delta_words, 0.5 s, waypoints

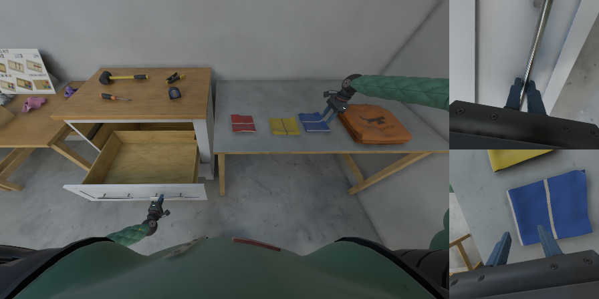R 598 598 680, -14 99 -9, -1 9 100, 50. L -420 996 347, -1 37 93, 0 93 -37, 12. Base. Head 0 53. Camera 1485, 0 80 60, 100 0 0

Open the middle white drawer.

R right 0 L near 38 tipaway 0 close 4 B500500500 E500500
